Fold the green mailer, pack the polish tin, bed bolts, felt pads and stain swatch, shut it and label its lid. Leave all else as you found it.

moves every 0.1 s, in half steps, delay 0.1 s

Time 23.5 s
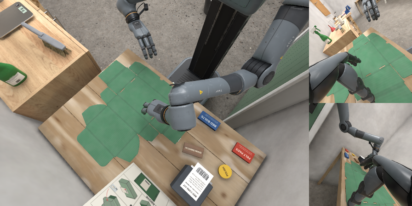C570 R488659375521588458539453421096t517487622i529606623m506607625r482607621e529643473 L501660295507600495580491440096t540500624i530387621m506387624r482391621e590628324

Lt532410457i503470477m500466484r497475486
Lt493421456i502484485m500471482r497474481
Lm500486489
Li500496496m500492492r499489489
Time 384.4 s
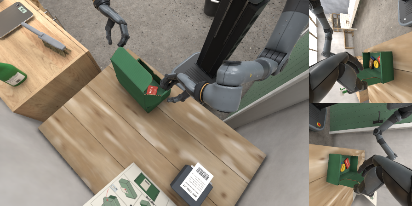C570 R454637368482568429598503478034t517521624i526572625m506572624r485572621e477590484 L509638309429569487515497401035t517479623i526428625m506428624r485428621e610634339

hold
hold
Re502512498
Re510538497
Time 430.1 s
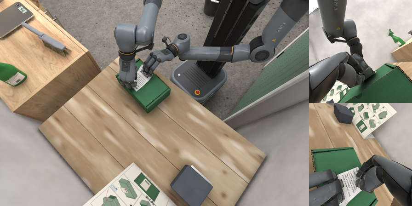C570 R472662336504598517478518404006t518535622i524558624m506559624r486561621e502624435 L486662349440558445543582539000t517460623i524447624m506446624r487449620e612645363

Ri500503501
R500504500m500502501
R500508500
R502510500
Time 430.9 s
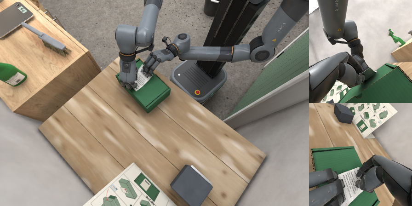C570 R472664335504599517478517404009t516534623i525559624m506560624r486561621e502624435 L486662349439558445543582539000t517460623i524447624m506446624r487449620e612645363

hold
Ri500501500
hold
Ri500501500
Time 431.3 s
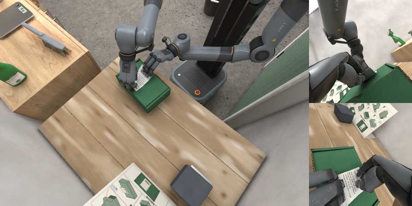C570 R472664335504598517478517404009t516534623i525559625m506560625r486561621e502624435 L486662349439558445543582539000t517460623i524447624m506446624r487449620e612645363

Ri500501500
R500502500
R500504502
R500506502 Lt502494498i500504499
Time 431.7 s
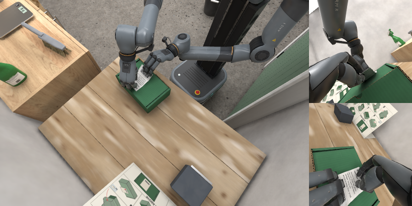C570 R472664335504598517478517404010t516534623i525560624m506560625r486561621e502624435 L486662349439558445543582539000t517460623i524447624m506446624r487449620e612645363

R500508500
Ri500501501
R500508502m500501500
Ri500502501
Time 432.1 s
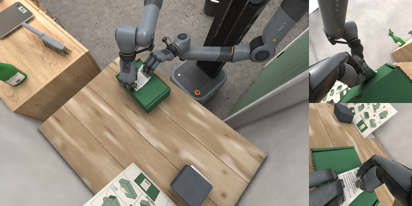C570 R472664335504599517478517404009t516534623i525559624m506559624r486561621e502624435 L486662349439558445543582539000t517460623i524447624m506446624r487449620e612645363

Ri500503501
hold
hold
Ri500504501 Lt501495499i500503499
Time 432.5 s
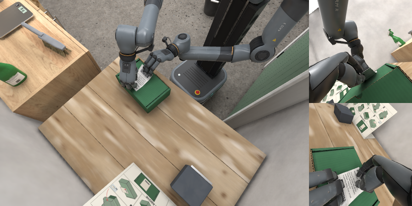C570 R472664335504599516478517404009t516534623i525559624m506560624r486561621e502624435 L486662349439558445543582539000t517460623i524447624m506446624r487449620e612645363

R500510502 Lt500499500i500501500m500501500
Lt500501500i500499500m500499500r500499500
Lt500502500i500498500m500498500r500498500
Ri500505501 Lt500502500i500498500m500497500r500497500
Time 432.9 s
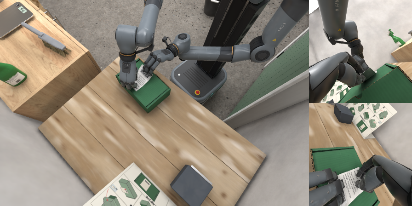C570 R472664335504599516478517404009t516534623i525559624m506560624r486561621e502624435 L486662349439558445543582539000t517460623i524446624m506446625r487449620e612645363

Lt500503500i500497500m500497500r500497500
Lt500506500i501494500m500494500r499493500
Lt500508500r499492501
Ri500505502m500500501 Lt500508500m500496500
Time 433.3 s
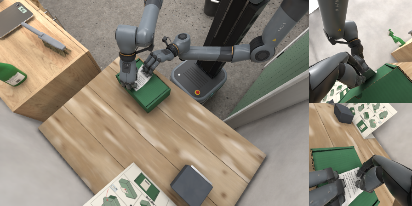C570 R472664335504599516478517404009t516534623i525559624m506560624r486561621e502624435 L486662349439558445543582539005t517463623i524443624m506442624r487445620e612645363

Lt500507500i500498500r500496501
Ri500506502
Lr500499500
Lt499501500
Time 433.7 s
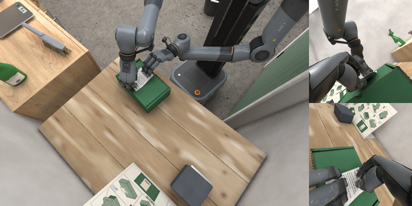C570 R472664335504599516478517404009t516534623i525559624m506559625r486561621e502624435 L486662349439558445543582539017t517472623i525439624m506438624r486438621e612645363

Ri501507502 Lt499500501
Lt499499501
Rm500501500 L505500505t500498501
R500510502 L523498520t500498500
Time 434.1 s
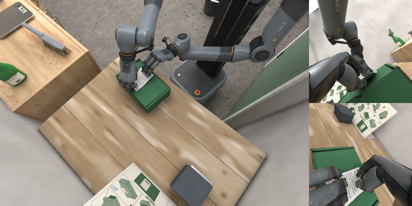C570 R472664335504599516478517404009t516534623i525559625m506560625r486561621e502624435 L486661349439558445543582539018t517473624i525438624m506438624r486438621e612645363

Ri501507501 L544496533t500498500
Ri501509502m500502501 L561496529
Ri501511503 L565498513
R500506502 L557508482t500499499
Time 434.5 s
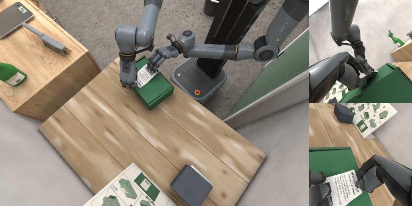C570 R472664335504599516478517404008t516534623i525558624m506559624r486561621e502624435 L494661353439558445543582539015t517470624i525438624m506438624r486438621e620646364

Ri501509502 L543518456
R498512498 L534522444
L528524445
R500510500m500501500 L510528457t499503501
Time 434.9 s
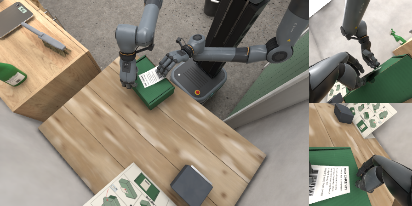C570 R472664336504599516478517404010t516534623i525560624m506560625r486561621e502624435 L505663347439558446543582539012t518466623i525438624m506438624r486438621e630644360

L496528469t498507502
R498510498 L493524481t497511503
Lt496515504
Rm500499500 Lt496518504
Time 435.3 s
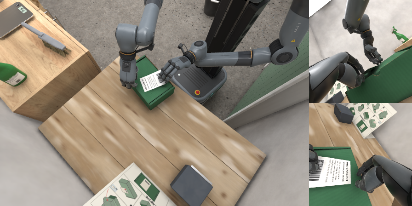C570 R472664336504599516478517404011t516534623i525562625m506561625r486561621e502624435 L506666342439557446542582539003t519458620i525438624m506438624r486438621e631642357

Lt496521504
R499512496i500505502 Lt495523504
L495518489t497512504i500502500m500503500r500503500
L497514490t498505503i500503500m500505500r500505500
